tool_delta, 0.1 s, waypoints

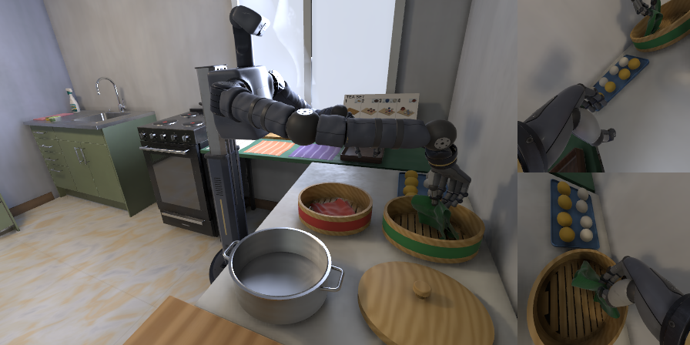R 465 406 645, -14 99 -7, 90 16 42, 0, tips 15 44 122, 21 57 125, 4 56 124, -13 52 121, -27 54 109. L 438 417 1078, 16 98 -13, -75 20 63, 50, tips 15 -14 124, 21 -79 125, 4 -80 125, -13 -80 122, -28 -82 110. Base. Camera 521, -3 39 92, 100 8 0

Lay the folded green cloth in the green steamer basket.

R500479516500500500500t502509497i499492497m500499499r500501500l500501500 L500500500500500500501t500500500i500500500m500500500r500500500l500500500
